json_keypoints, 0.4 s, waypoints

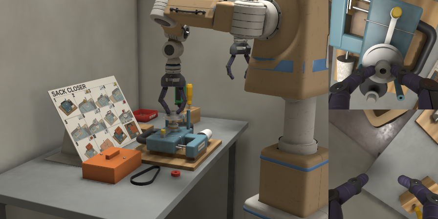R 430 -217 247, 0 0 -100, 48 88 0, 47, tips 0 -32 146, 0 32 147. L 442 171 150, 0 0 -100, 75 67 0, 21, tips 0 18 146, 0 -19 146. Base. Camera -680 1214 512, 73 -65 -23, -67 -75 0
{"right": {"points": [430.5, -217.1, 367.3, 414.2, -246.4, 247.3, 446.6, -187.6, 247.3], "thumb": [0.0, -32.0, 146.1], "index": [0.0, 31.6, 146.7]}, "left": {"points": [442.4, 170.9, 270.3, 457.3, 184.3, 150.3, 427.0, 157.3, 150.4], "thumb": [0.0, 18.5, 145.9], "index": [0.0, -18.6, 146.2]}, "base": [0.0, 0.0, 0.000]}

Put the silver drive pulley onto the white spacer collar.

{"right": {"points": [429.3, -215.9, 367.3, 414.0, -246.5, 247.3, 446.9, -186.9, 247.3], "thumb": [0.0, -32.4, 146.1], "index": [0.0, 32.0, 146.8]}, "left": {"points": [441.8, 171.0, 261.9, 451.7, 179.6, 141.9, 431.9, 162.1, 142.0], "thumb": [0.0, 7.0, 141.9], "index": [0.0, -3.4, 140.0]}, "base": [0.0, 0.0, -0.001]}
